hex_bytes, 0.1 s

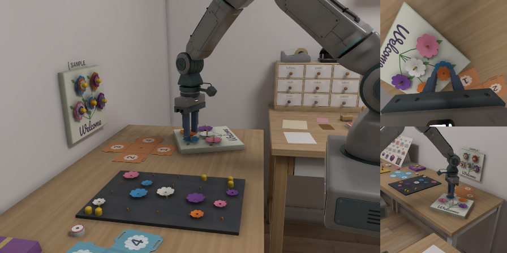R -6 319 1022, -1 100 1, -59 0 -81, 33. Base. Camera 1175, -1 28 96, 100 2 0

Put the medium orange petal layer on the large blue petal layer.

800800814800800800B3C800800800
